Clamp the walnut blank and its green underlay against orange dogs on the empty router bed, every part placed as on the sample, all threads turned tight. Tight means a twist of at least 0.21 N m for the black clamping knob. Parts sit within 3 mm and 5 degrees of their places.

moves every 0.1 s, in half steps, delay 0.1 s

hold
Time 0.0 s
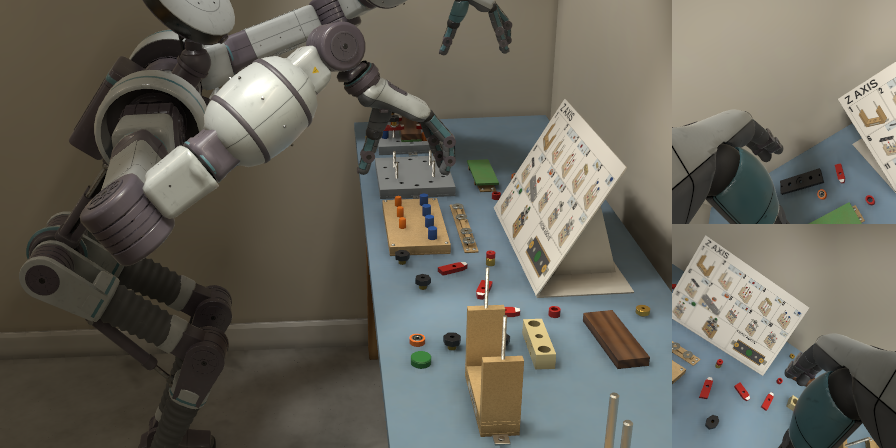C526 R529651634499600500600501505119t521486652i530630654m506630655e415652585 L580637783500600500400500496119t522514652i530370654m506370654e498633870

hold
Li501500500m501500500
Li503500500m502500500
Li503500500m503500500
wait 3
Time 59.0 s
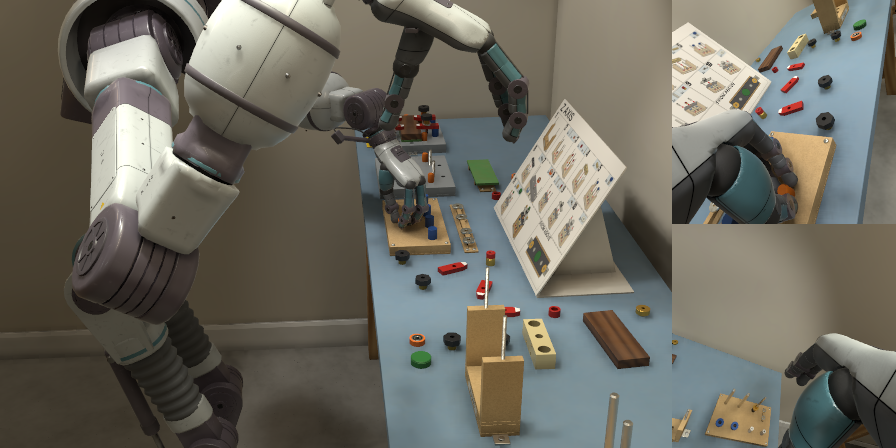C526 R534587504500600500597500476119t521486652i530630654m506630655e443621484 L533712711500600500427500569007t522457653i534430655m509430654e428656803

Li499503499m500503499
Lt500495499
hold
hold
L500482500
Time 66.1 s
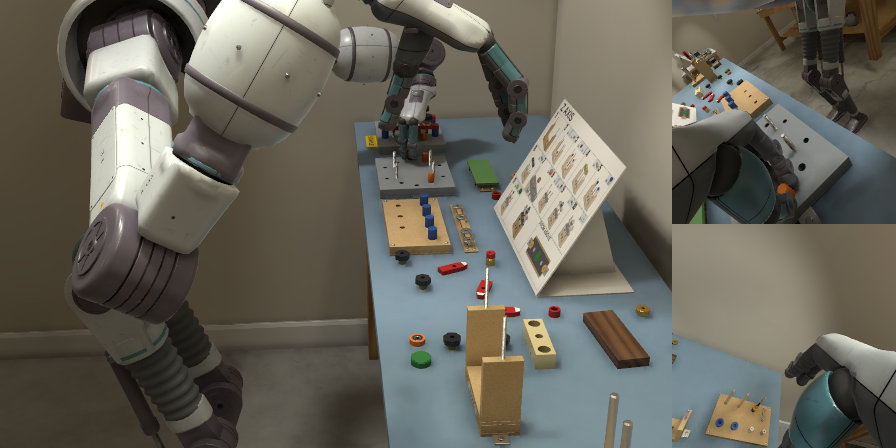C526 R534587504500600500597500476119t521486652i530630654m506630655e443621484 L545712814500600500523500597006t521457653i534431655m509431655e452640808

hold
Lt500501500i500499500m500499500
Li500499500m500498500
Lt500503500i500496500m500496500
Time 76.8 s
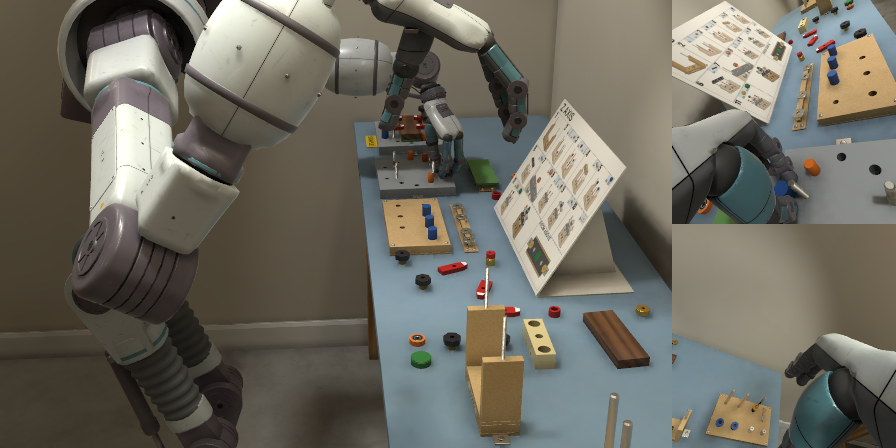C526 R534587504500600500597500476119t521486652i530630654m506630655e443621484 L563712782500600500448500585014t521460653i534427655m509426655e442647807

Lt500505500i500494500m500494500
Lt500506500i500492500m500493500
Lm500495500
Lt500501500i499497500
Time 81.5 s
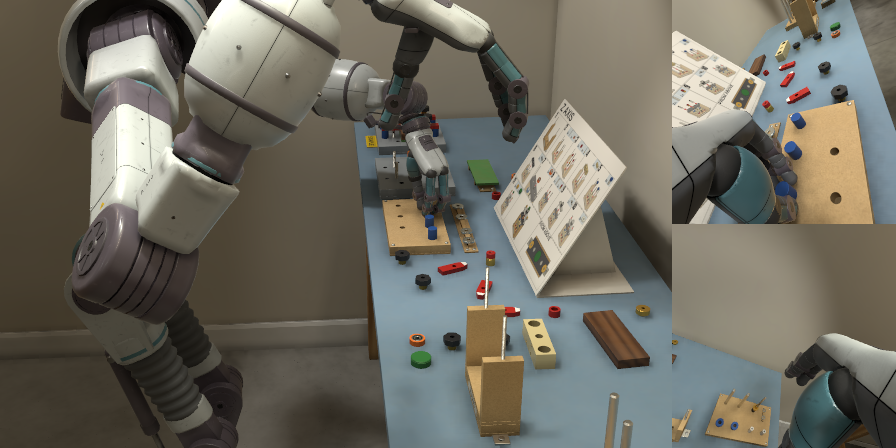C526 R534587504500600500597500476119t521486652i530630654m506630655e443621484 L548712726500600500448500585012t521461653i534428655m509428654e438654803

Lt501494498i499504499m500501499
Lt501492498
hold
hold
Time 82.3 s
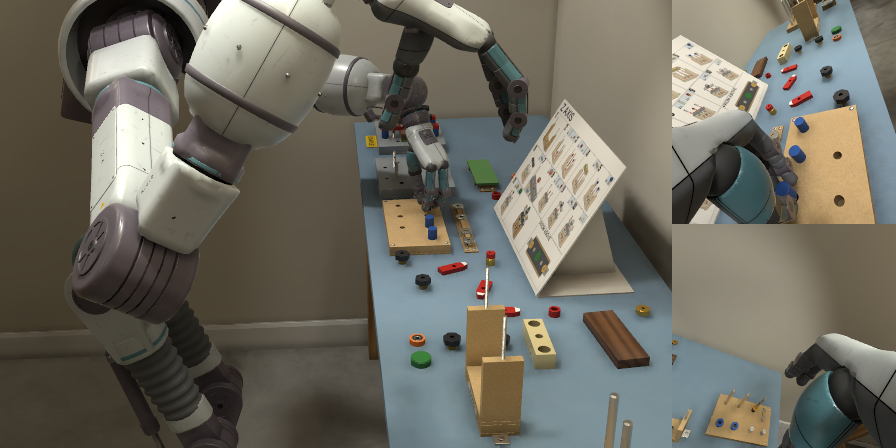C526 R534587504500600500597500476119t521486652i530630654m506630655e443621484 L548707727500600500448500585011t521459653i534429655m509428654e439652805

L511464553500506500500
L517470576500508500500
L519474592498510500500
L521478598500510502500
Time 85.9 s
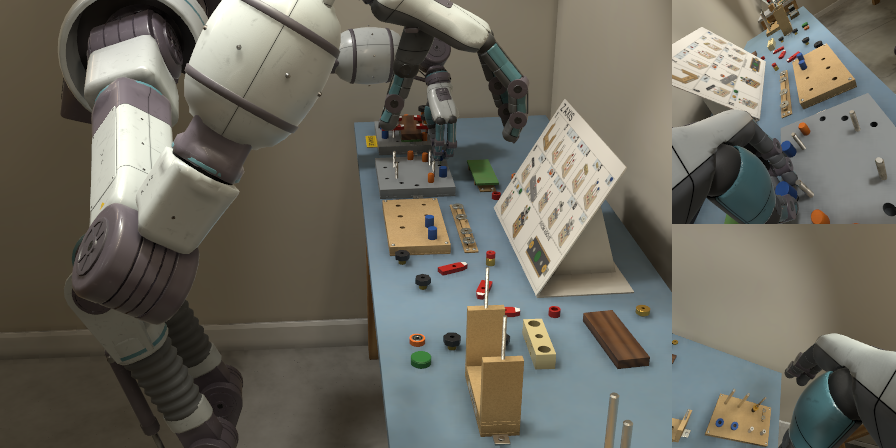C526 R534587504500600500597500476119t521486652i530630654m506630655e443621484 L563708802500600500471500596011t522459653i534428655m509428655e452644806

L500510500
L500512500
L500512500
L500510500
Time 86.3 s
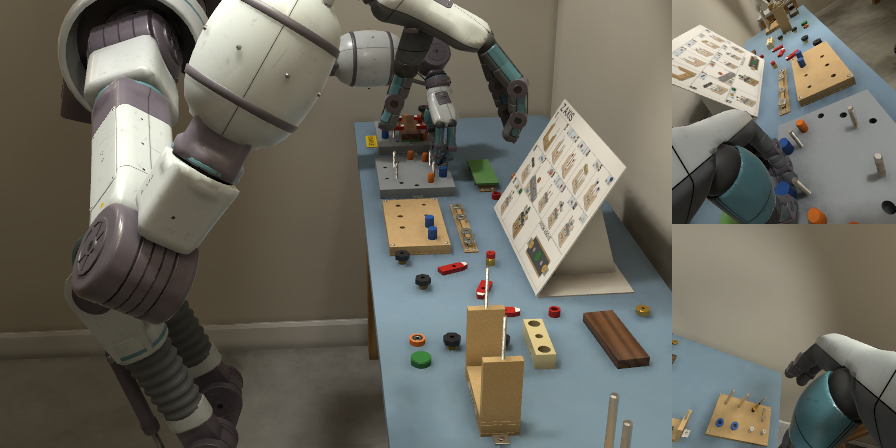C526 R534587504500600500597500476119t521486652i530630654m506630655e443621484 L563711802500600500471500596011t522459653i534428655m509428655e452645805

L500508500
hold
hold
Lt501495499i499504499m500501499
Lt500498500i500501500
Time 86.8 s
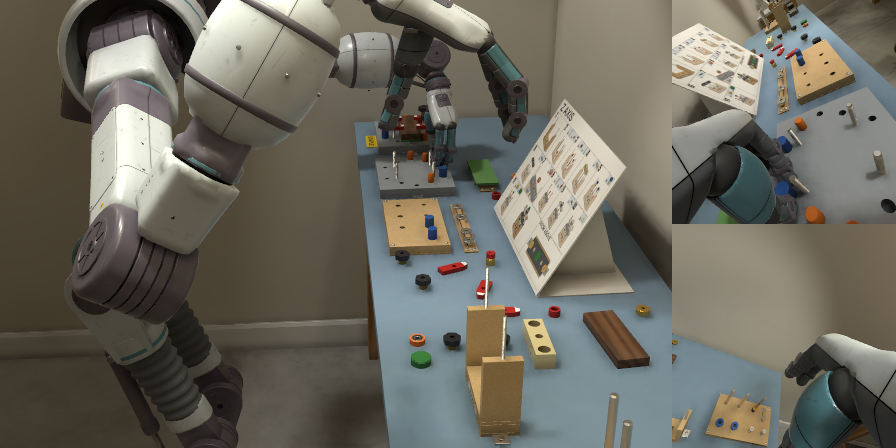C526 R534587504500600500597500476119t521486652i530630654m506630655e443621484 L563711802500600500471500596013t521460653i534427655m509427654e453645805

Lt500501500i500499500m500499500
hold
Lt500501500i500499500
Lt500501500i500499500m500499500
Lt500503500i500497500m500496500
Lt500506500i499491499m500491500
hold
Lt500502500i500495500m500496500
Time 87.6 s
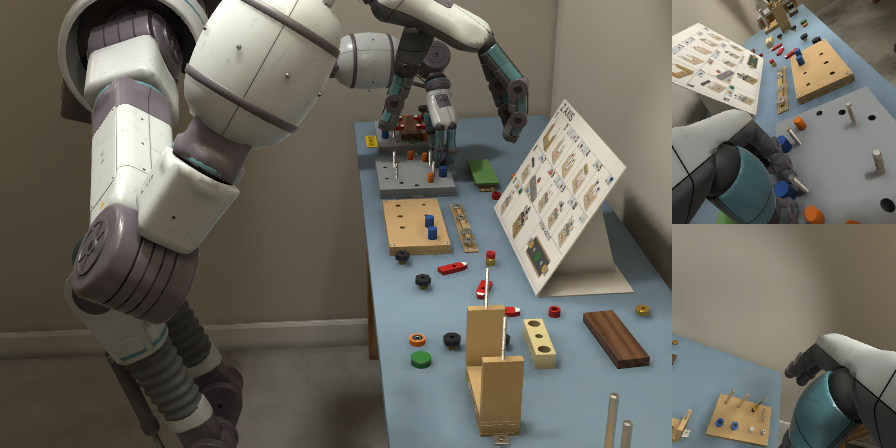C526 R534587504500600500597500476119t521486652i530630654m506630655e443621484 L563712802500600500471500596024t521465653i533421655m509420655e453646805

hold
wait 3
L500496500
L500482500
L500464496e495480512
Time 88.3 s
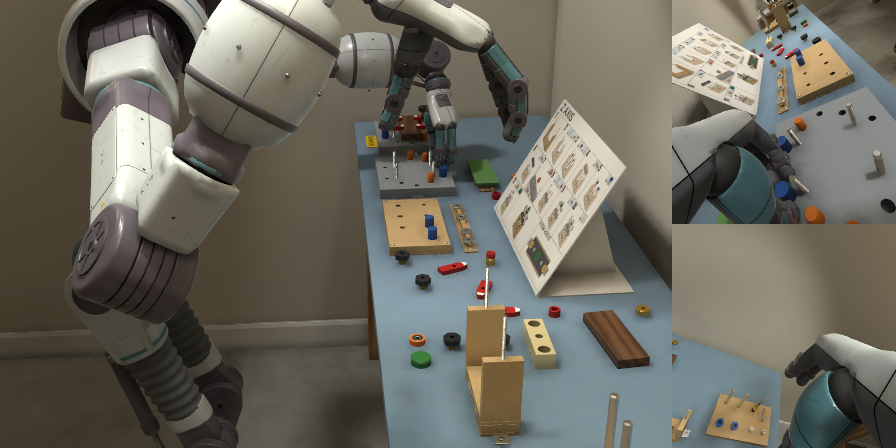C526 R534587504500600500597500476119t521486652i530630654m506630655e443621484 L563710801500600500471500596027t521466653i534418655m509418655e452645805

L498450484500502500500
L493446467
L491456451500504500500
L490468439500506500500
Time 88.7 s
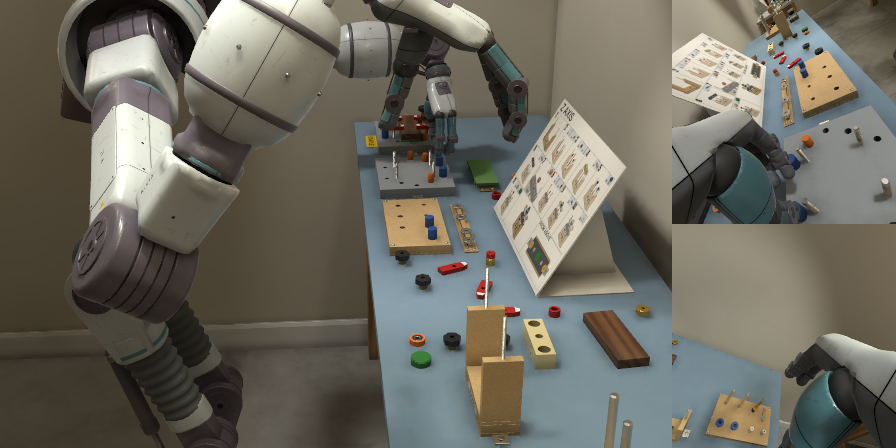C526 R534587504500600500597500476119t521486652i530630654m506630655e443621484 L562700795500600501473499596027t521466653i534418655m509418655e450641808

L488486420498508500500
L485498404498508500500
L482502396498508500500
L480502394498508500500
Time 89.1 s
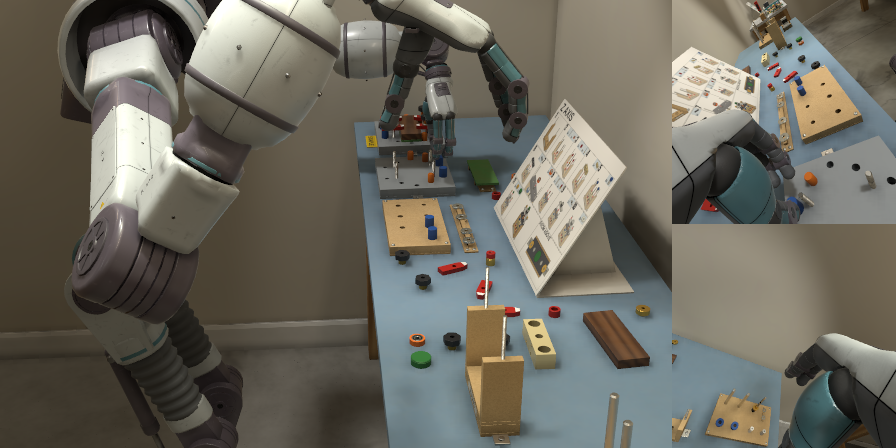C526 R534587504500600500597500476119t521486652i530630654m506630655e443621484 L559698777500600501478499598027t521466653i534418655m509418655e447643808

L482498394498508500500e501512494
L482496392498510500500
L482494394500510500500
L482498394500510500500
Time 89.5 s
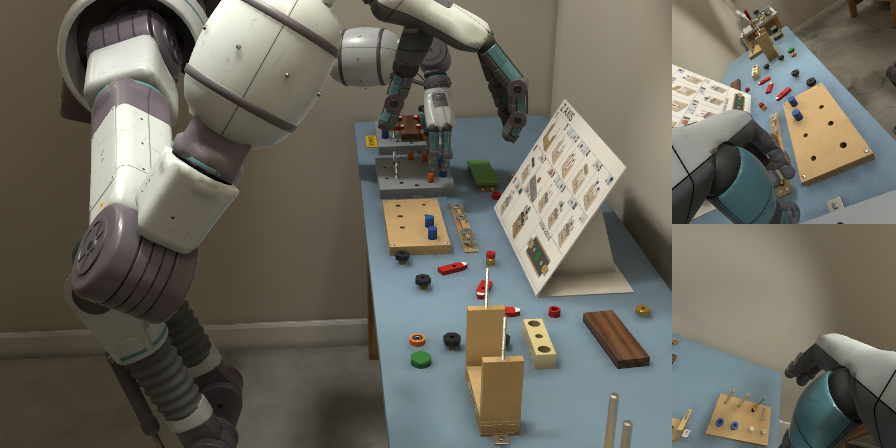C526 R534587504500600500597500476119t521486652i530630654m506630655e443621484 L555698755500600501485499599027t521466653i534418655m509418655e448646807

L482500394498508500500
L482502392498508500500
L482504394498508500500
L484508394498510500500
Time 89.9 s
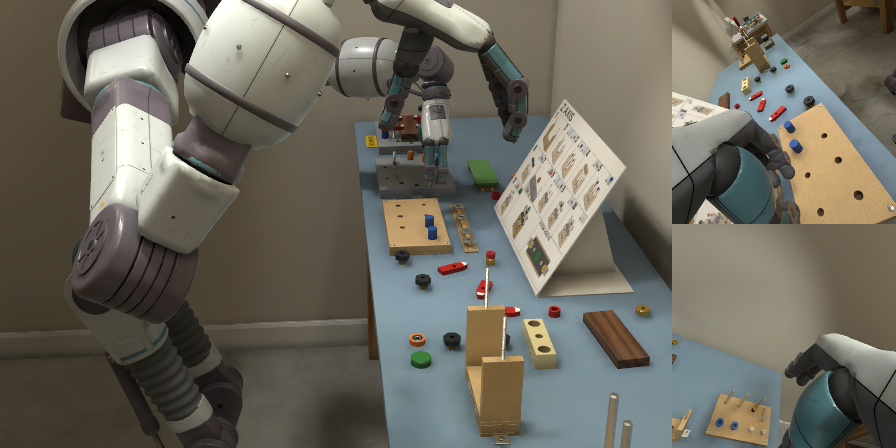C526 R534587504500600500597500476119t521486652i530630654m506630655e443621484 L552698732500600501491499600027t521466653i534418655m509418655e451652802

L484514400498510500500
L485516410500508502500
L488514433
L492514453498504500500
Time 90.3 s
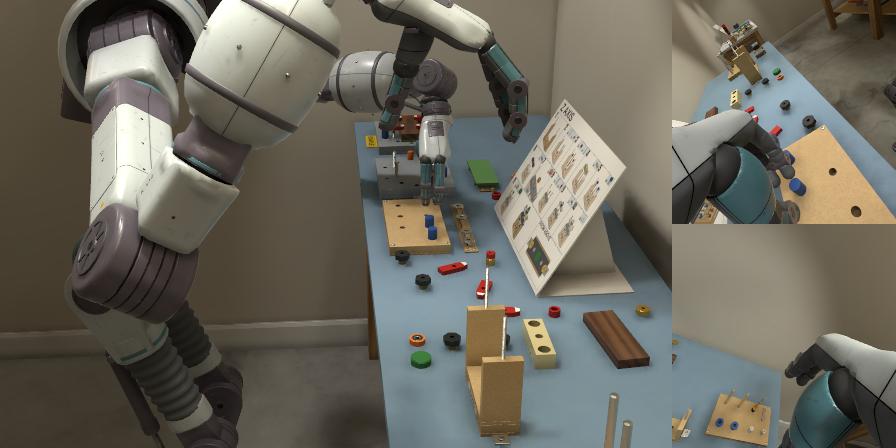C526 R534587504500600500597500476119t521486652i530630654m506630655e443621484 L549701714500600501496499600027t521466653i534418655m509418655e456659795

L494510477
hold
hold
hold
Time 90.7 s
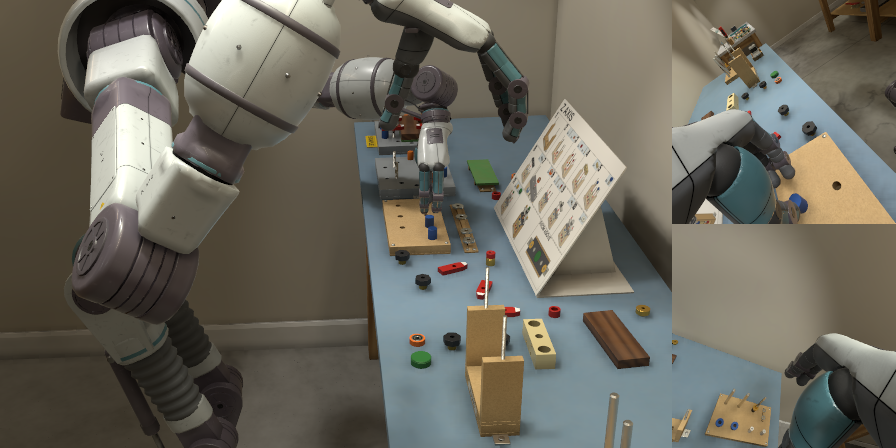C526 R534587504500600500597500476119t521486652i530630654m506630655e443621484 L548702711500600500497500600027t521466653i534418655m509418655e457660794

L502514502
L504526502
L502538502
L502536502
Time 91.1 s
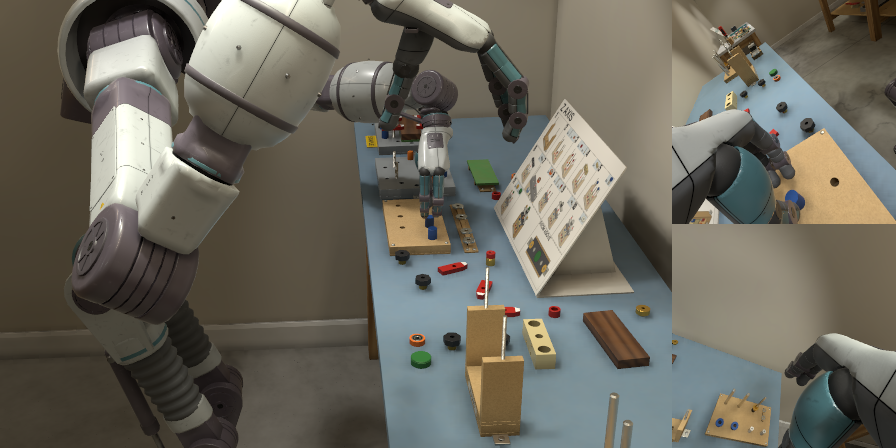C526 R534587504500600500597500476119t521486652i530630654m506630655e443621484 L548707711500600500497500600027t521466653i534418655m509418655e456661793

L500532502
L500520500
L500512500
L500506500
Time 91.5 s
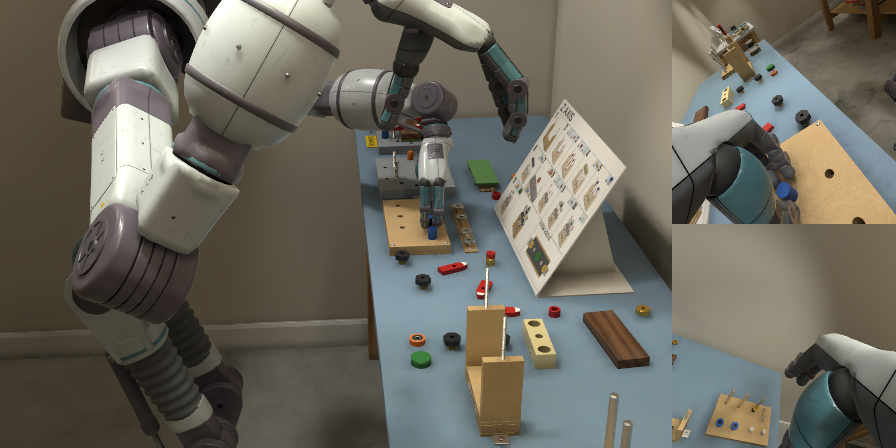C526 R534587504500600500597500476119t521486652i530630654m506630655e443621484 L548712712500600500497500600027t521466653i534418655m509418655e455663792

L500504500
hold
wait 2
Lt500495500i500505500m500504500
Lt500494500i500507500m500505500
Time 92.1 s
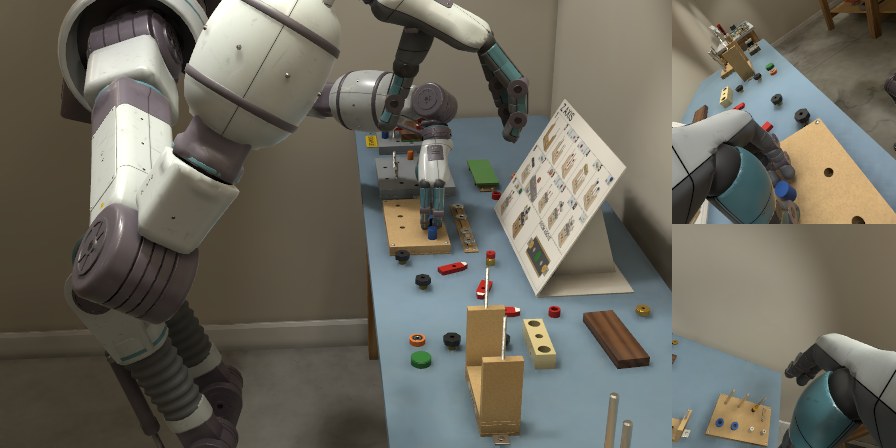C526 R534587504500600500597500476119t521486652i530630654m506630655e443621484 L548712712500600500497500600027t521465653i534418655m509418655e455663792

Lt500494500i500507500m500505500
Lt500495500i500507499m500505500
Lt500495500i500507499m500505500
Lt500500499i500502500m500505500
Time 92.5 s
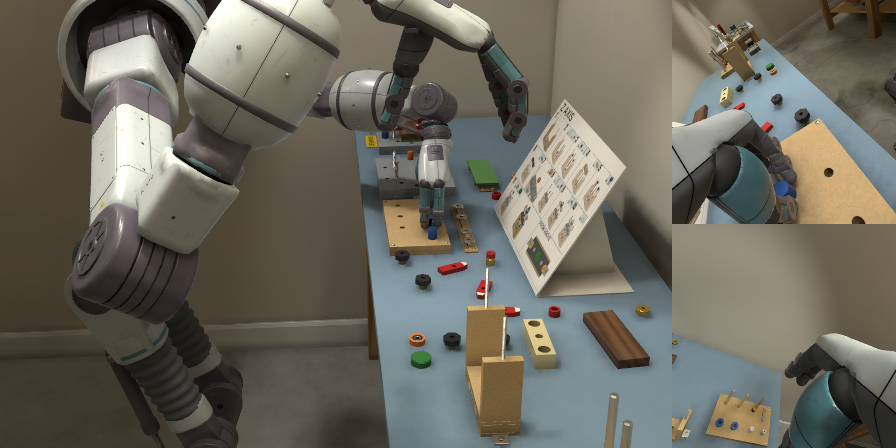C526 R534587504500600500597500476119t521486652i530630654m506630655e443621484 L548712712500600500497500600013t521459654i534427655m509425655e455663792

Lt500498499i499502499m500501499
Lt501493498i499503499m500501499
Lt501491498m500501499
Lm500502499
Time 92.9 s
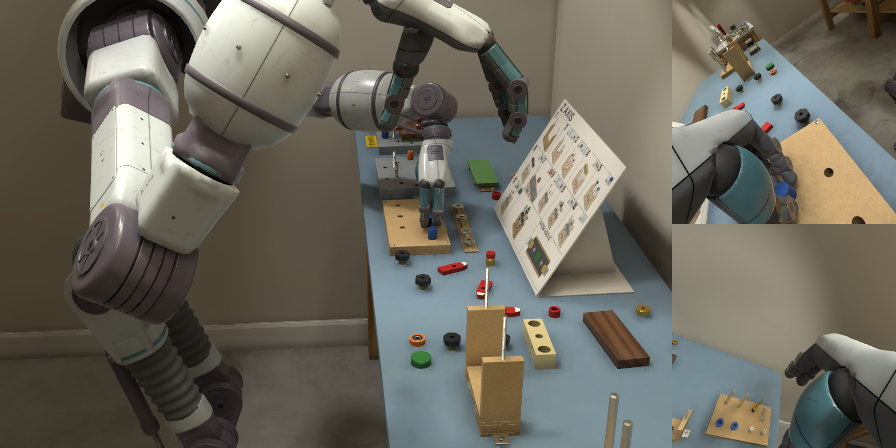C526 R534587504500600500597500476119t521486652i530630654m506630655e443621484 L548712712500600500497500600012t521459653i534427655m509426655e455663792

Lt501494499i499504499
Lm500503499
hold
hold
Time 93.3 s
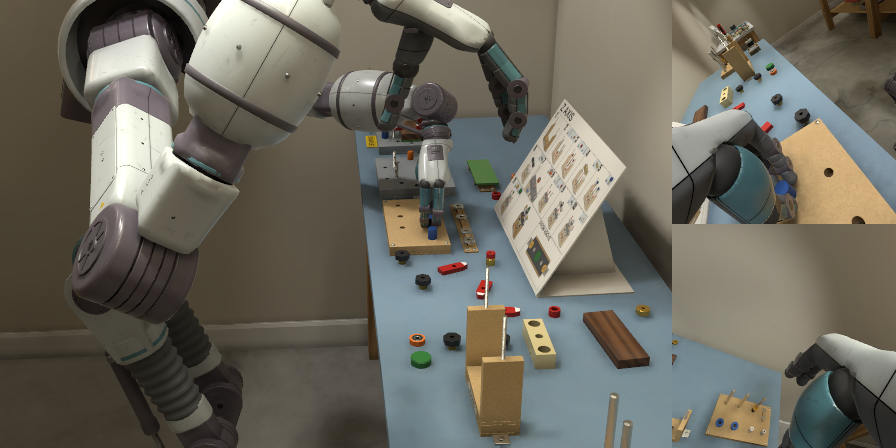C526 R534587504500600500597500476119t521486652i530630654m506630655e443621484 L548712712500600500497500600011t521458653i534427655m509426655e455663792

L500482500
L500464504
L496454516
L491458531
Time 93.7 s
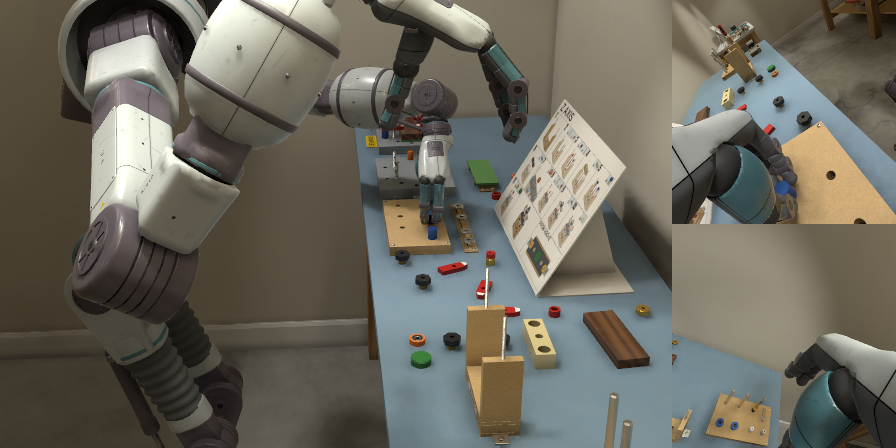C526 R534587504500600500597500476119t521486652i530630654m506630655e443621484 L548708712500600500497500600011t521458653i534427655m509426655e455661794

L484462559
L476468582
L472474598
L472478602t501492498i499505498
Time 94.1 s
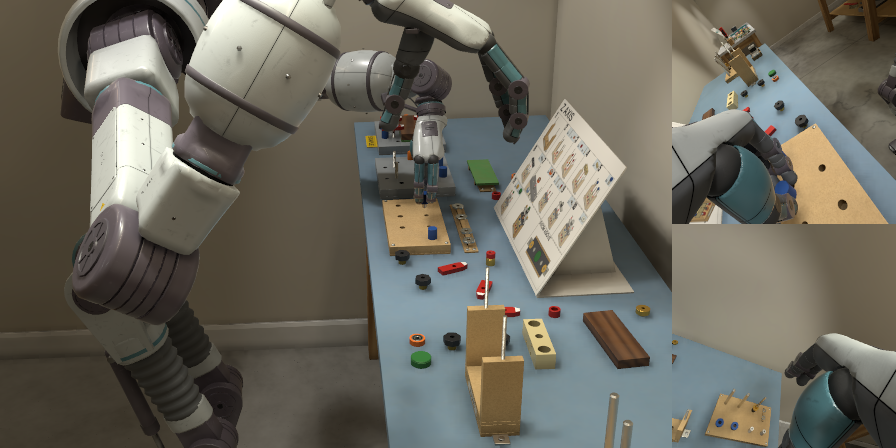C526 R534587504500600500597500476119t521486652i530630654m506630655e443621484 L544700725500600500497500600011t521458653i534427655m509426655e448651803

L472484606
L470488606t502491497m500504498
L470492606
L470496606
